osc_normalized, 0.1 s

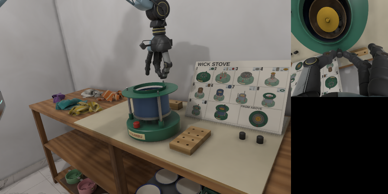R 820 63 260, 0 4 -100, 8 100 4, 15, tips 0 -20 175, 30 95 176, 0 18 177, -30 95 176. Camera 294 -674 419, 47 83 -28, 85 -52 -12

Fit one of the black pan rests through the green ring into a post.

[0.000, -0.006, -0.015, 0.000, 0.000, 0.000, 0.99, 0.000, 0.000, 0.000, 0.000, 0.000, 0.000, 0.000, 0.000, 0.000, 0.000, 0.000, 0.000]
